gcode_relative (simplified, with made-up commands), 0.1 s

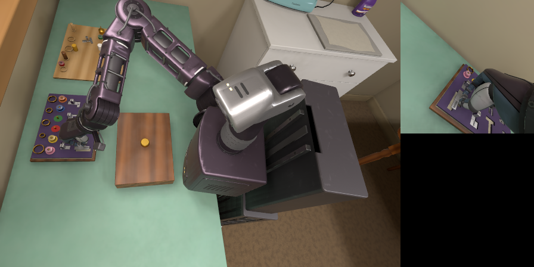R 450 -29 850, 0 0 -100, 98 18 0, 1, tips 12 29 105, 13 48 105, 5 37 60, -8 34 53, -18 33 48. Base. Camera 195 201 1490, -16 -47 -87, -97 -9 23

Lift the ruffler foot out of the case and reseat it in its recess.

G91 G1 X0.0 Y0.0 Z0.0 A0.0 B0.0 C0.0 S0.0
